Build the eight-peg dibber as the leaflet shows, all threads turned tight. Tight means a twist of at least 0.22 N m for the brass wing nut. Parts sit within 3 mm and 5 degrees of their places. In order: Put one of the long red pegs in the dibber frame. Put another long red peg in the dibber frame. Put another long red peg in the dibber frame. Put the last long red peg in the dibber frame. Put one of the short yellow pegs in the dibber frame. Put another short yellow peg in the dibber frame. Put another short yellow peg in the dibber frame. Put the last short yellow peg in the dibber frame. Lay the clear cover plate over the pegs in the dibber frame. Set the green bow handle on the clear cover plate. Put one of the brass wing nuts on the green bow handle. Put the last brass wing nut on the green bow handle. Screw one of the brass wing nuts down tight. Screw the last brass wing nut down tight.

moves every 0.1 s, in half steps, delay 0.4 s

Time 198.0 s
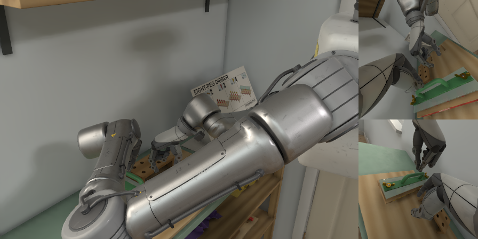C526 R491654485500600500400500501023t514523635i516578636m507547580r489544572e587622534 L467646471489592537451527417000t517457635i518446635m507453574r489455566e477598348

R437498538498468501500 L518504486526496531500
R424498527500474502500 L518506486524496530500
R408498513500480500500 L513512489519496523500t501496498m500500499r500500499
R399498502500482500500 L508516492513498513500
R404500496500486502500 L505516497
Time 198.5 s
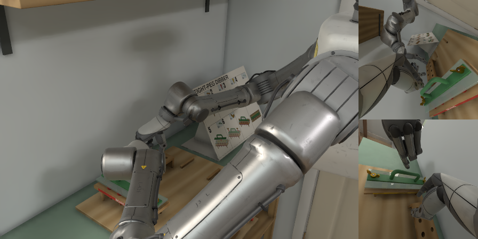C526 R476654498501600500405501468023t514523635i516578636m507547580r489544572e579606545 L471645468464575556445532422000t517457634i518444636m507453574r489455566e492611336

R422502491500490502500 L502512499501500502500
R453504489 L502506500
R482502489501498502500
R498502493
Li501503499
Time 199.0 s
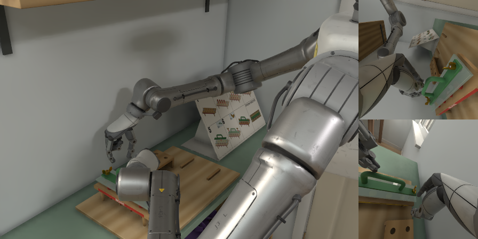C526 R451655499501600499411500453023t514523635i516578636m507547580r489544572e557597538 L472648467455564562443533425000t517457634i518444636m507453573r489455565e500618333

hold
L502500500
hold
hold
hold
